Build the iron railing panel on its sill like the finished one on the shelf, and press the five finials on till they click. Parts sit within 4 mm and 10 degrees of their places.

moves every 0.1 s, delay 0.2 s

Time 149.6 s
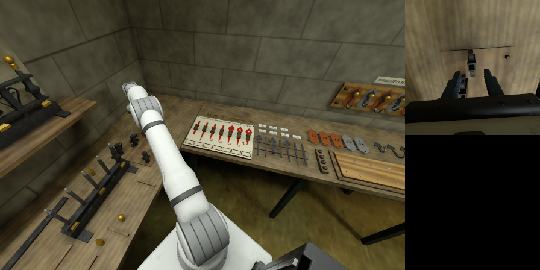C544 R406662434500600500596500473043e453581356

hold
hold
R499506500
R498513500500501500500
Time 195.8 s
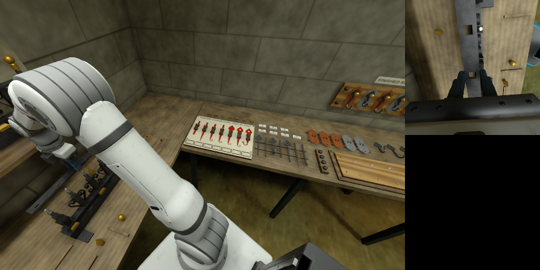C544 R375633333501600499596499472028e450531299

R508502497501500500500
R504503499
R502504500
R501506500
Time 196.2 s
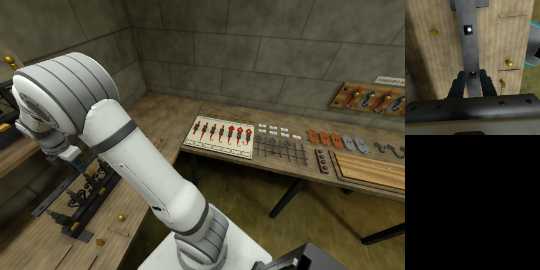C544 R379635332500600500596500472028e453529298

R500508500
R500510499
R500511499
R500512500
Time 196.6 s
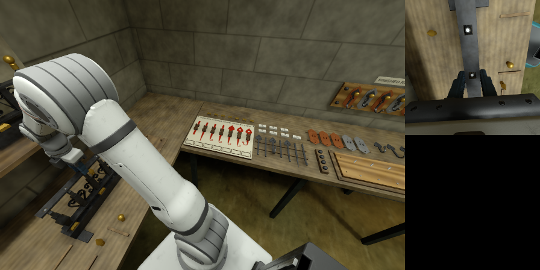C544 R380638332500600500596500472028e452530298

R501513500
R501513500
R501513500
R501510500
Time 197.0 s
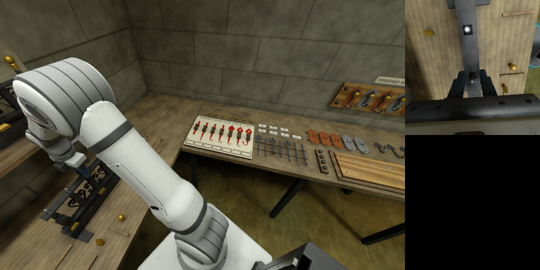C544 R380644332500600500596500472028e450532299

R500507500
hold
R501500499
hold
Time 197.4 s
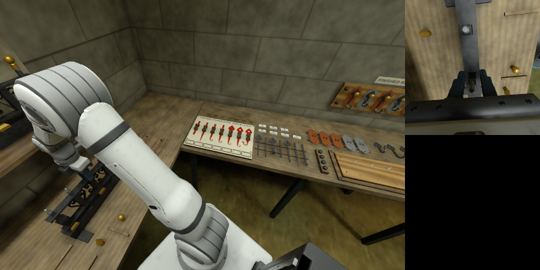C544 R380649332500600500596500471028e447533301

hold
R500498500500500500500
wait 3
R500500500500500500512
hold
hold
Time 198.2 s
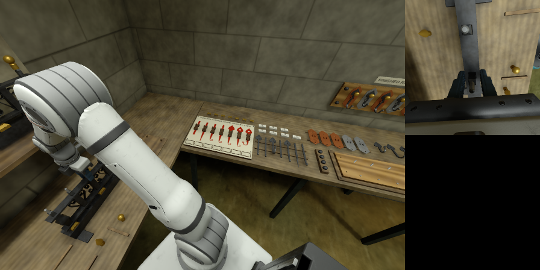C544 R380649332499600500596501471028e447533301

hold
hold
hold
R500497500
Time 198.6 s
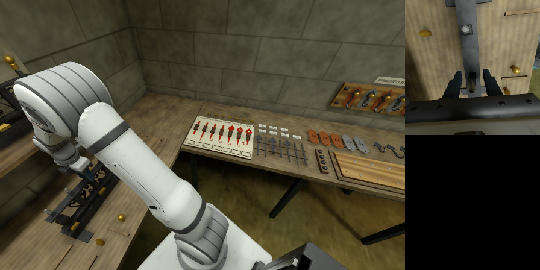C544 R380649332499600500596501471040e447533301

R501492499
R501484499
R501472500
R499466503500499500508
R498470508502498501500
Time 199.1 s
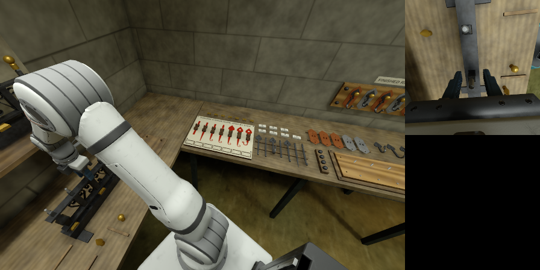C544 R380646332499600500596501471040e449532300

R494480516504498504500
R486493526507498507500
R478508531508500510500
R470527529506506513500
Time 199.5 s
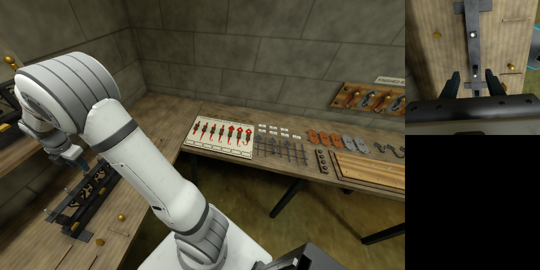C544 R378634336497600503596504474048e454529298

R466542523503512515500
R466552518498517513500
R471553516493522510500
R480545515488526507500
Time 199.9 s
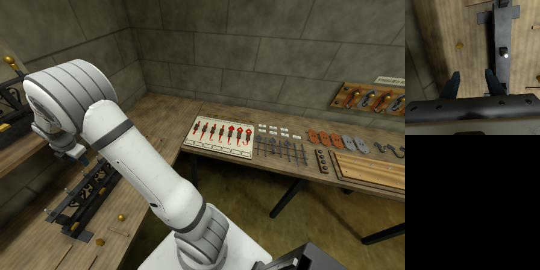C544 R367644347480597513592523467048e447534304

R489534513485530506500
R497524512483532505500
R503518511482531505500
R506513510483528504500
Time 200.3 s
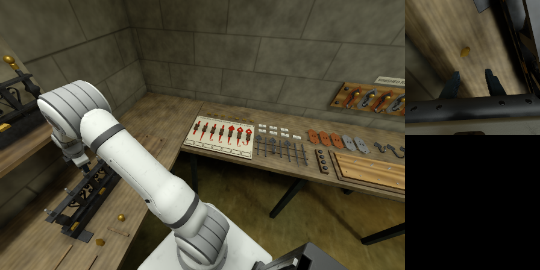C544 R358663354473596506570524432048e436548313

R506509508485523503500
R504507506489517502500
R501508504493511501500
R497510503497505501500
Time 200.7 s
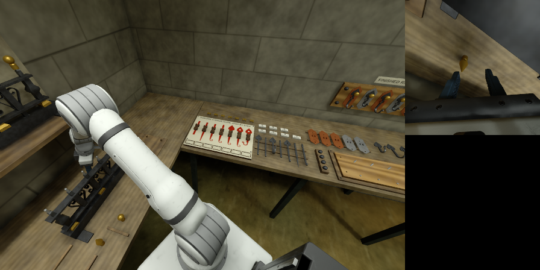C544 R359669358469595495534506406048e436553321

R495510502
R496506501500500500500
hold
hold
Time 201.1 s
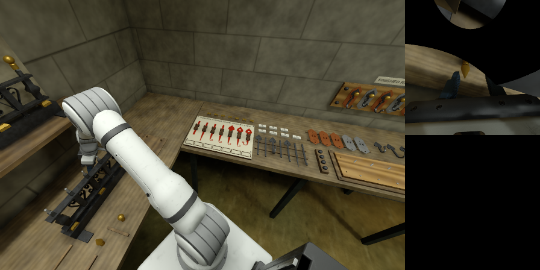C544 R358673360467594492524500403048e435556323

R494500503
R488502506
R485504507
R486506506
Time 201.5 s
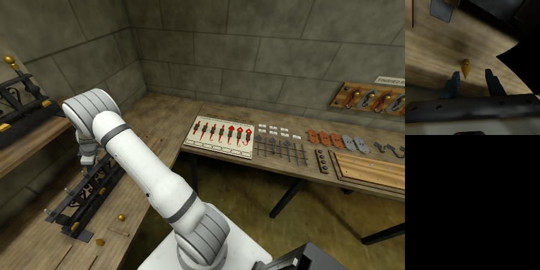C544 R357674360467594492524500403048e434557324

R490513503
R494522500
R496524500
R497521500500500500483
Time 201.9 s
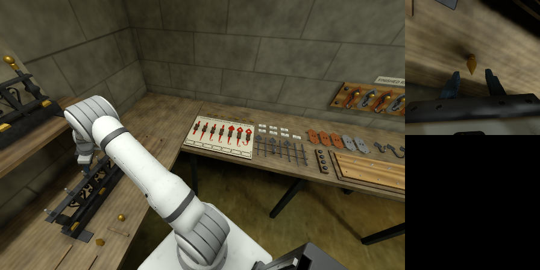C544 R351677362467594492525500403048e431563326

R497514499
R498509499
hold
hold
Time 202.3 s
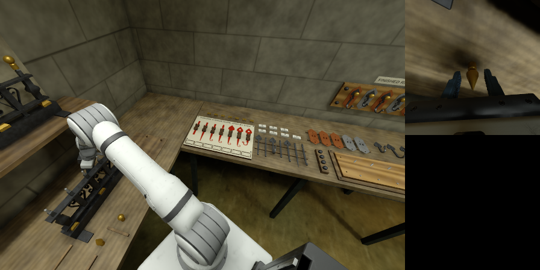C544 R350686362467594491525500403039e428570327

hold
R500500500500500500469
hold
hold
